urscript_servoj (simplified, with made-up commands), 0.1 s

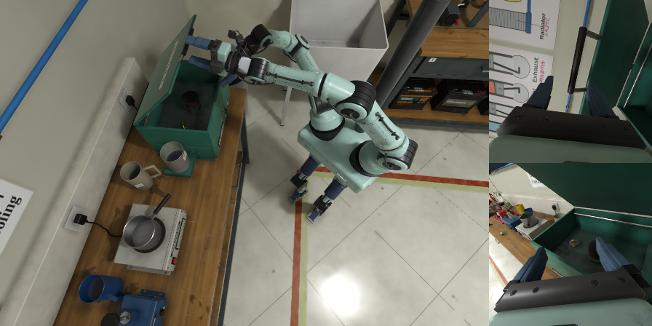R joints 120 81 146 126 93 -57 16, 271 -483 292, 94 -11 -32, -12 -99 0, 94. L joints -67 52 -3 59 23 -15 55, 349 -462 463, 53 -84 13, 9 -10 -99, 64. Torso joints 326. Camera 619 170 993, -24 -37 -90, -77 64 -6
right: servoj([2.1023, 1.4164, 2.5401, 2.1957, 1.6182, -0.9938, 0.2819])
right: rq_move(0)
left: servoj([-1.1637, 0.9070, -0.0529, 1.0292, 0.4011, -0.2641, 0.9517])
left: rq_move(82)
set_torso([0.326])

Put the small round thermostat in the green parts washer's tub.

right: servoj([2.1032, 1.4173, 2.5393, 2.1960, 1.6179, -0.9942, 0.2813])
left: servoj([-1.1394, 0.7141, 0.0254, 1.3808, 0.3117, -0.4235, 0.9973])
